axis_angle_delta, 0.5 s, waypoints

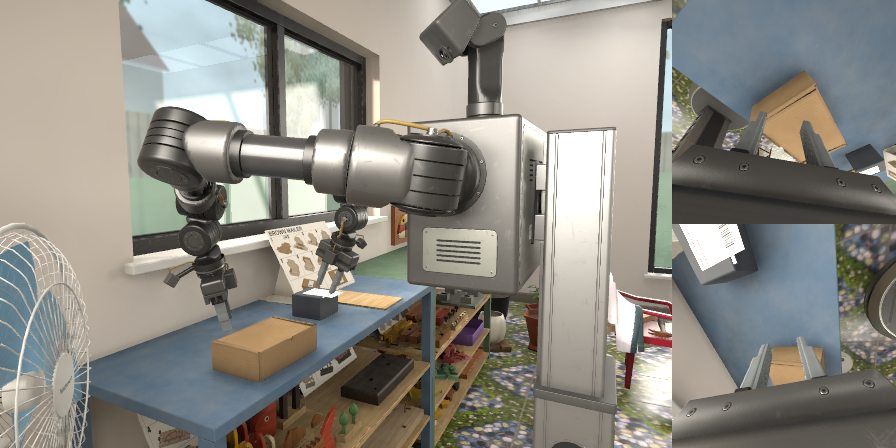R 519 -177 152, 39 3 -92, -92 0 -39, 36. L 573 157 135, -3 -28 -96, 67 -72 19, 48. Base. Camera -152 871 447, 52 -85 -10, -86 -52 -1

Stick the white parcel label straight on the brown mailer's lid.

right position: 1.4 -12.1 -2.3; rotation: -0.05 -1.00 0.01 17.8; gripper: 3.0
left position: 2.4 -2.3 0.5; rotation: 0.08 -0.27 -0.96 32.9; gripper: 3.0
base: 0.0 0.0 0.0
